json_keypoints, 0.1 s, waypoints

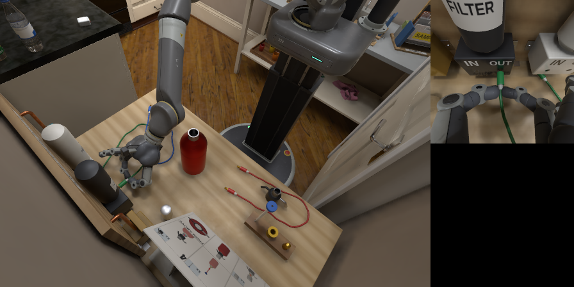R 733 -186 55, 70 -8 -71, -11 -99 0, 2, tips 0 -17 157, 30 124 158, 0 8 159, -30 124 158. Camera 816 195 792, -46 -29 -84, -64 77 8
{"arm": {"points": [648.9, -176.8, 140.6, 733.9, -175.2, 55.2, 731.6, -196.7, 55.2], "thumb": [0.0, -17.0, 156.7], "index": [30.3, 123.7, 157.6], "middle": [0.0, 7.9, 159.2], "ring": [-30.3, 123.6, 158.0]}}

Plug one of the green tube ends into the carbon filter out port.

{"arm": {"points": [664.8, -177.6, 144.0, 749.8, -175.9, 58.7, 747.5, -197.2, 58.7], "thumb": [0.0, 3.6, 144.0], "index": [30.3, 116.0, 163.7], "middle": [0.0, -23.0, 135.5], "ring": [-30.3, 115.7, 164.3]}}
